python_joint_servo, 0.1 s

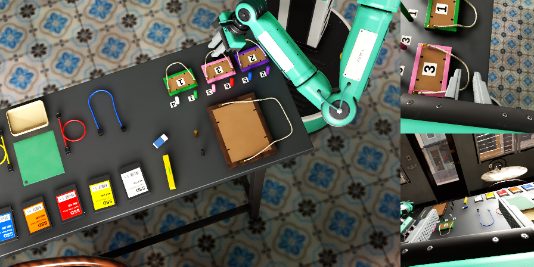R joints -7 50 53 106 -58 78 -39, 446 -538 1122, 69 72 -7, 72 -69 -8, 110. L joints 57 7 -83 126 -146 94 59, 369 -139 869, 38 -41 -83, -73 -68 0, 22. Torso joints 576. Camera 1163 303 2649, -28 -19 -94, -44 90 -5
right.servo_j([-0.116, 0.871, 0.926, 1.858, -1.007, 1.365, -0.678])
right.gripper.move(0.110)
left.servo_j([1.001, 0.117, -1.449, 2.205, -2.555, 1.647, 1.034])
left.gripper.move(0.022)
torso.move(0.576)

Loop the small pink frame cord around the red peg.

left.servo_j([0.994, 0.121, -1.460, 2.199, -2.568, 1.635, 1.033])
